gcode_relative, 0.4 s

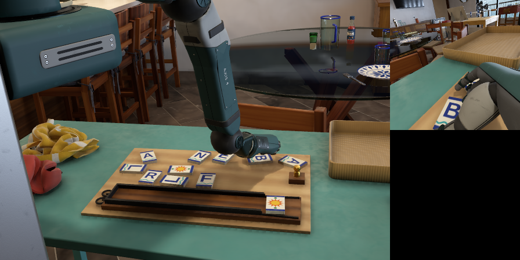R 687 41 42, 53 54 -65, 71 -70 0, 53, tips 15 0 125, 15 93 125, 6 43 74. Base. Camera -256 -573 590, 68 62 -39, 65 -76 -7

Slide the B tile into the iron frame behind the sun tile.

G91 G1 X-2.4 Y-2.0 Z-11.1 A0.7 B-0.6 C-0.8 S48.4
M100 (thumb) 0.0 2.2 0.0
M100 (index) 0.0 -3.2 0.0
